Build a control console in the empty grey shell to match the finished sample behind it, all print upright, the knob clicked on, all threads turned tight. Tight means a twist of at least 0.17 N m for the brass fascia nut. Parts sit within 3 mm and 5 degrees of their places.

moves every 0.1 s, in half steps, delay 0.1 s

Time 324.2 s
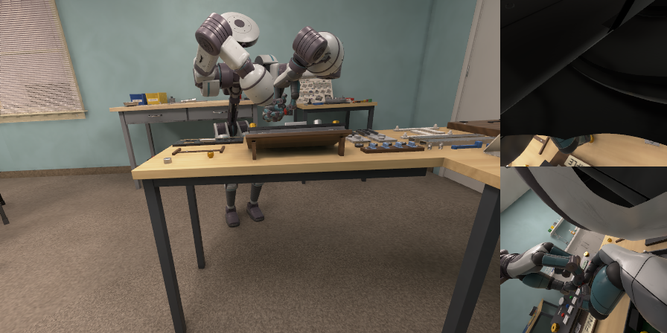C518 R531523481547504412412509453000t524544633i527569635m509556578e464443506 L532518483495599509559510420000t524457633i527431636m509446588e595475551

Rt500501500i500499500
Rt500499500i500501500 Lm500500496
hold
Rt500498500i500502500 Lm500500497
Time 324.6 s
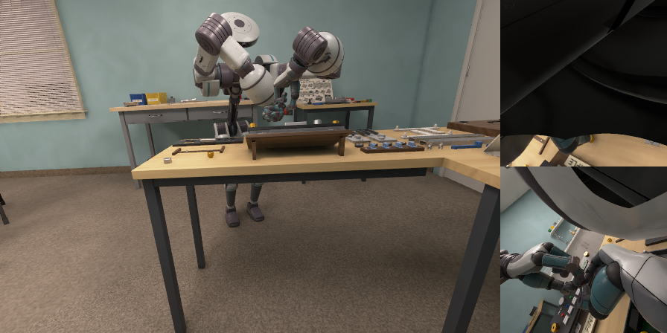C518 R531523481547504412412509453000t524544633i527569636m509556578e464443506 L532518483495599509559510420000t524457633i528431636m509446584e595475551

Lm500499498
Rt500497500i499505500m500499503
Rt500494500i499508500m500499507
Rt500493500i499509500m500501509 Lm500499499
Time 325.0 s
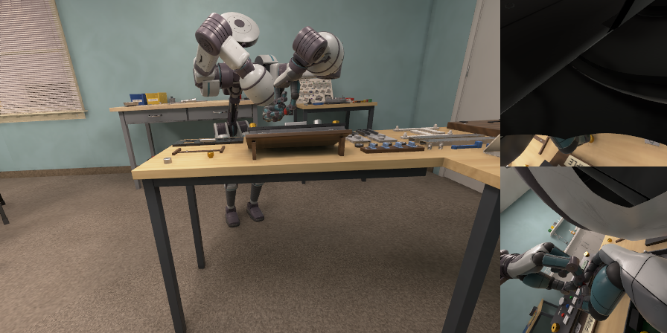C518 R531523481547504412412509453001t524542633i527571636m509556578e464443506 L532518483495599509559510420000t524457633i528431636m509446580e595475551

Rt500495500m500500508
Rm500500507
Rm500499505
Rm500500504
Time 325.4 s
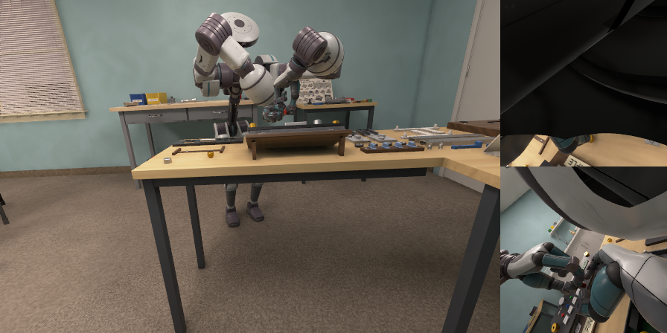C518 R531523481547504412412509453012t524536633i526581636m509555589e464443506 L532518483495599509559510420000t524457633i528431636m509444579e595475551

Rm500500502
hold
R498500504e508494505
R495500508e511492507
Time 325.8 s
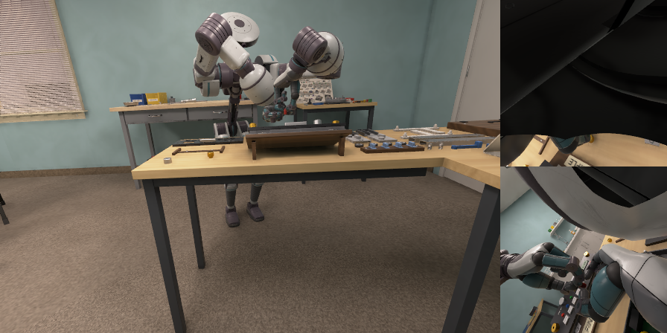C518 R531523481547504412412509453012t524535633i526581636m509554593e464443506 L532518483495599509559510420000t524457633i528431636m509444579e595475551

R494500513e511490507
R489500516e516486511
R484498524e522472517
R482498532e530470521
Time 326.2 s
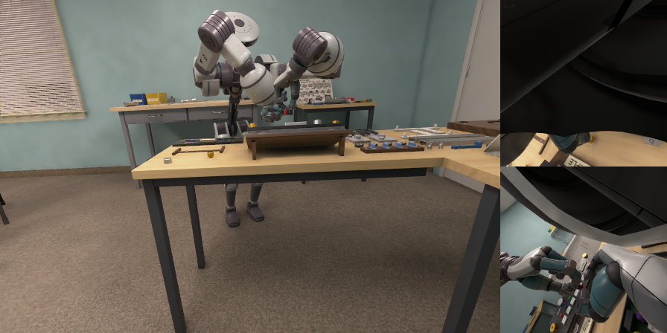C518 R529523484548504412412509453012t524535633i526581636m509554593e467441508 L532518483495599509559510420000t524457633i528431636m509444579e595474551

R481498538e534472524
R480496536e536470527
R483498530e527478521
R489500521e517488513
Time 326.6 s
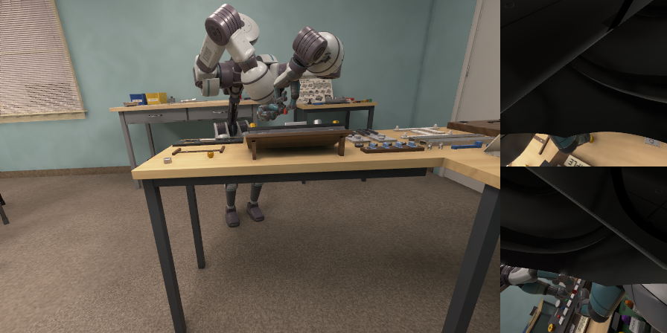C518 R525522492548504412412509452012t524535633i526581636m509554593e474434513 L532518483495599509559510420000t524457633i528431636m509444579e595475551

R494500509e509496506
hold
hold
hold
R492498498503498505500e486492497 L508500505500498500500
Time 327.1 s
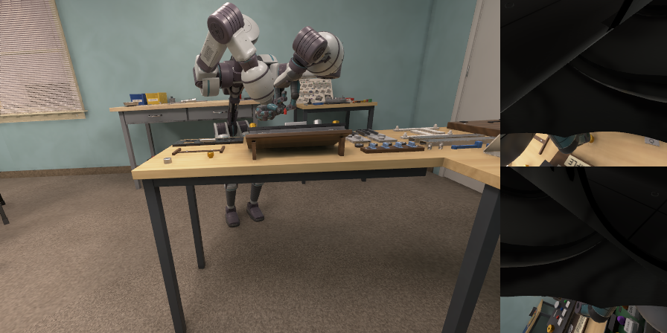C518 R524522494548504412412509453012t524535633i526581636m509554593e476432515 L532518483495599509559510420000t524457633i528431636m509444579e595474551

R481494496505496511500e468486490 L518502510500496500500
R471488492510492520500e448474488 L532502520500492500500
R465486489516488525500e435454494 L540504527501488502500
R463488490517486527500e420460489 L547504530501486502500
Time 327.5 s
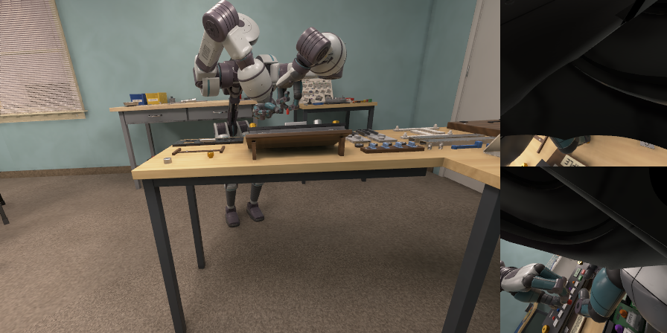C518 R520521493550512414413503450012t524535633i526581636m509554593e470429513 L536518485495599509562510422000t524457633i528431636m509444579e599475554

R467488492518486529500e400476480 L547504530501484502500
R469490489520488528500e389488478 L547504530501480502500
R471490488520488528500e387490481 L547506530501480502500
R473490491520486528500e400482495 L549506529499480503500t501496499i501505497
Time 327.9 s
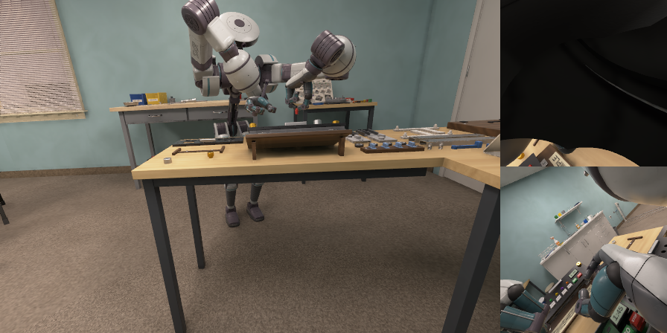C518 R513520491553535422419494442012t524535633i526581636m509554593e449423510 L546519492493599509571511431000t524457633i528431636m509444579e611476564

R475490490521486527500e397488498 L547506530499480503500
R476490492521488527500e390504494 L546512528500480500500
R475492490521488527500e387520493 L542520526500480500500
R476496489523488526500e394526496 L533532519501482502500
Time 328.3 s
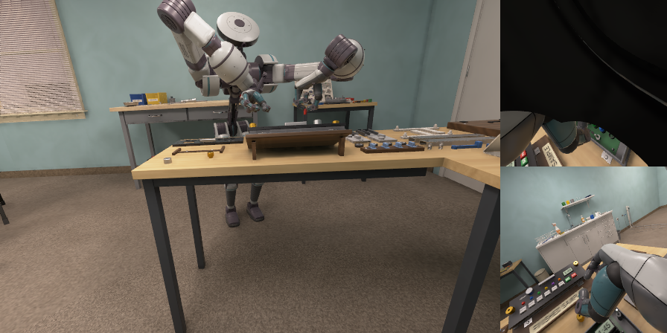C518 R507519490550557435427487433012t524535633i526581636m509554593e426421508 L556521498491599507581511442000t524457634i528432636m509444579e621478576

R476496489524490527500e399530497 L526544515501484502500
R476494489524490527500e411532501 L514550510501486502500
R478494488525490525500e421538502 L506554506501488502500
R478496488525492525500e436530503 L501554502
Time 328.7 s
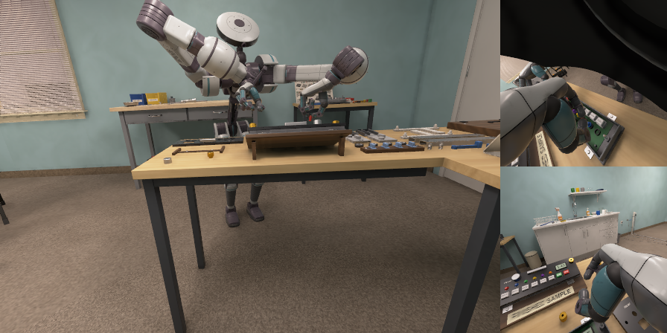C518 R502519488540577451435486425012t524535633i526581636m509554593e405428508 L561530501490599506587512453000t524457634i528432636m509444579e627482584

R477498486525492525500e446526504 L499548498
R476498489525492525500e457526503 L500536500
R476500489526492526500 L500520500
R475500487528494525500 L500508500
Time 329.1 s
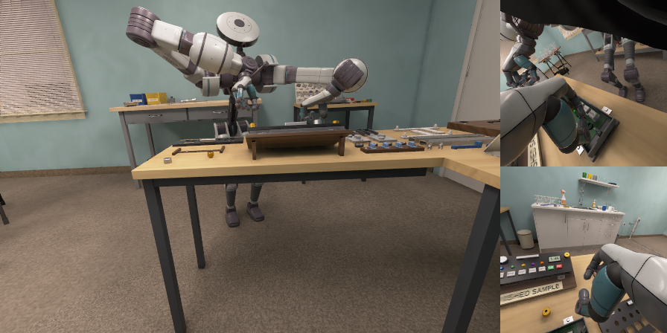C518 R496519487527591469442490419012t524535633i526581636m509554593e393434509 L562540501489599506589512455000t524457634i528432636m509444579e627486585

R473500486527496523500
R470502486525496525500
R470504486525496525500
R474504488519498519500
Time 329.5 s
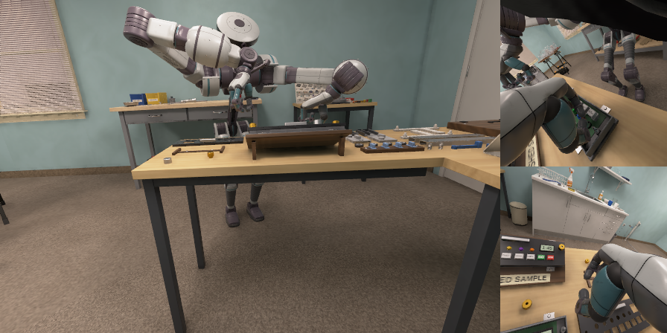C518 R489520485510599489447496416012t524535633i526581636m509554593e391432510 L562541501489599506589512455000t524457634i528432636m509444579e627487585

R480502491512500511500
R488500496506500506500
hold
hold
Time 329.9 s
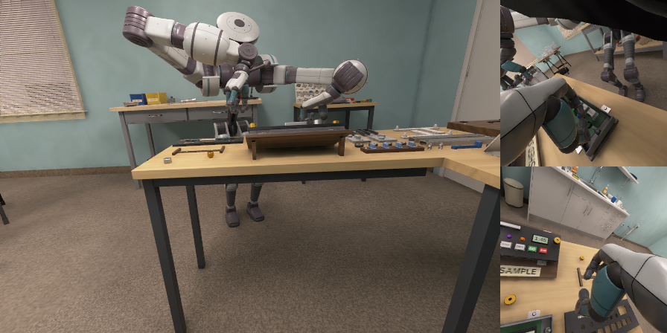C518 R484520483500600500448500415012t524535633i526581636m509554593e390432511 L562541501489599506589512455000t524457634i528432636m509444579e627487585

hold
L499500498505500497500
L494502499514500489500
L492504498516502488500
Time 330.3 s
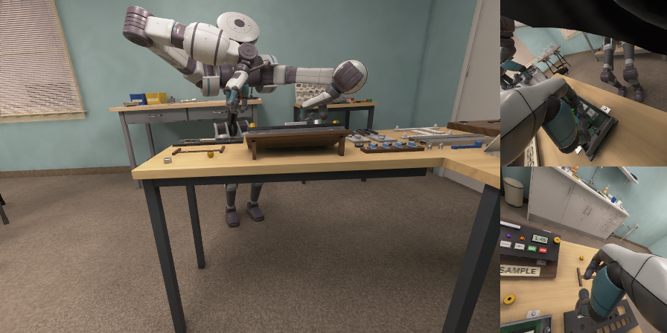C518 R484520484500600500448500415012t524535633i526581636m509554593e390432511 L562541502491599509589512456000t524457634i528432636m509444579e627487584

L494504499
L500506500
L503506501
hold
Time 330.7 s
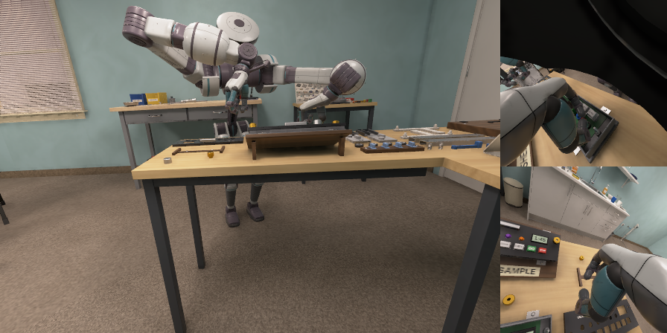C518 R484520483500600500448500415012t524535633i526581636m509554593e390432511 L561542502495599514589511455000t524457634i528432636m509444579e624486580

L500504500
hold
L500504500
L500504500
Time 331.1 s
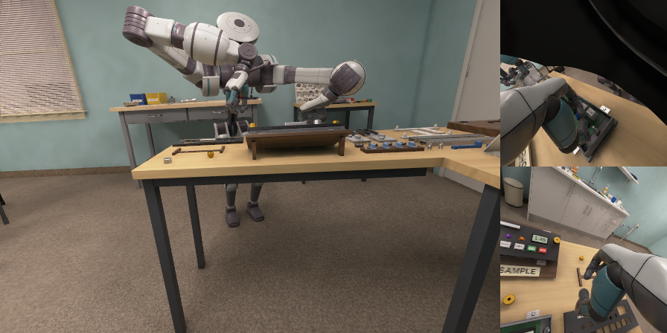C518 R484520483500600500448500415012t524535633i526581636m509554593e390432511 L561543502495599514589511455000t524457634i528432636m509444579e624487580

hold
L500504500
L500506500
L500506500
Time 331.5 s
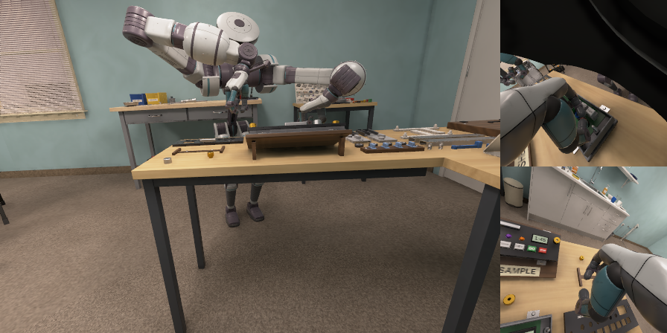C518 R484520483500600500448500415012t524535633i526581636m509554593e390432511 L561544501495599514589510456000t524457634i528432636m509444579e624487580

L500504500
L498504501
hold
L500502500
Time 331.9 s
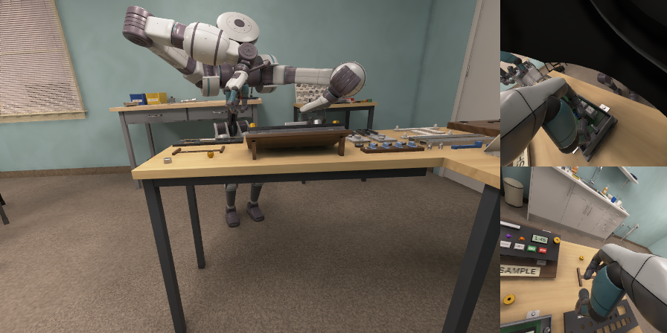C518 R484520483500600500448500415012t524535633i526581636m509554593e390432511 L561544501495599514589511456000t524457634i528432636m509444579e624488580

L500500500
hold
hold
hold
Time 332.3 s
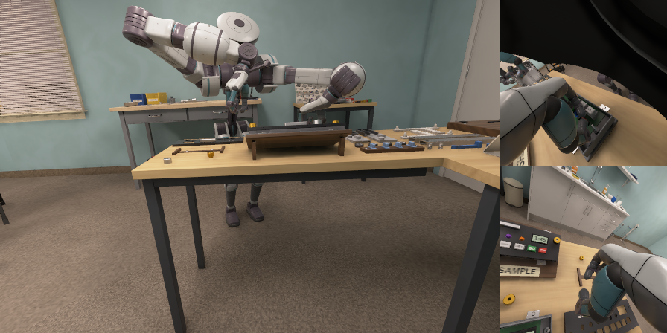C518 R484520483500600500448500415012t524535633i526581636m509554593e390432511 L561544501495599514589511456000t524457634i528432636m509444579e624488580

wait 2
Lt501498499i500502499
Lt500500499i500501500
Lt500501500i500499500
hold
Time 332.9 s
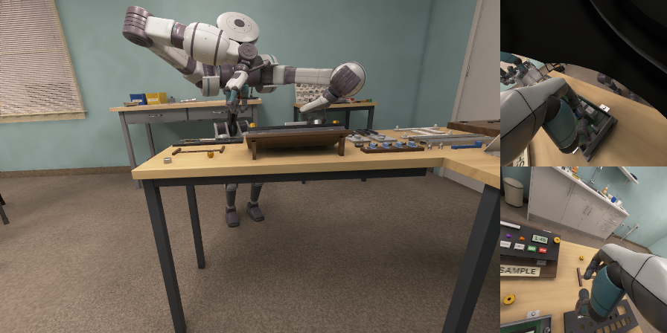C518 R484520483500600500448500415012t524535633i526581636m509554593e390432511 L561544501495599514589511456000t525457634i528432636m509444579e624488580

Lt500502500i500498500
Li500498500
Lt500505500i500494500
Lt500503500i500494500
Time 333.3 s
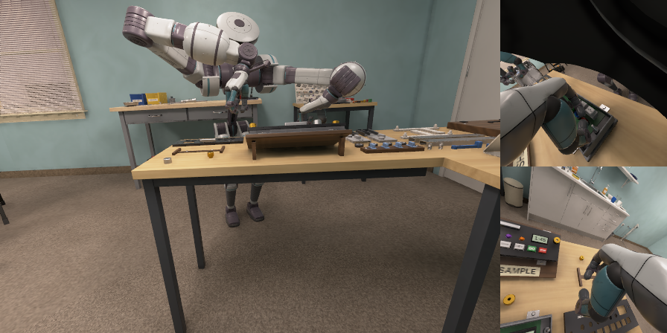C518 R484520483500600500448500415012t524535633i526581636m509554593e390432511 L561544501495599514589511456002t525459634i528430636m509444579e624488580

Lt500501500i499494500
hold
hold
hold
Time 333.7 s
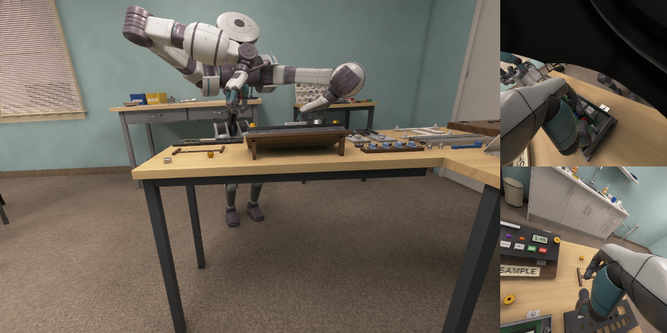C518 R484520483500600500448500415012t524535633i526581636m509554593e390432511 L561544501495599514589511456007t525461634i527424635m509444579e624488580

L500496500
L500490500i500501500
L500478500i500501500m500501503
L500462500t500499500m500500507
L502438499m500500507
